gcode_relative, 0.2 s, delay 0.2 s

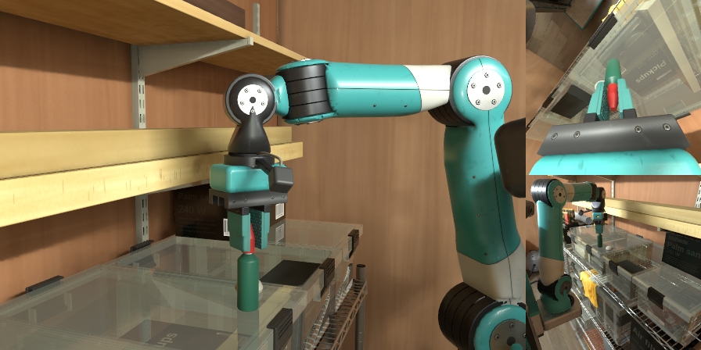R 546 79 254, 1 0 -100, 57 82 1, 17. Camera 295 678 413, 35 -93 -11, -93 -36 0

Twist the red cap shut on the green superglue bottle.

G91 G1 X-0.2 Y0.8 Z-1.5 A-0.1 B0.0 C-21.1 S0.3
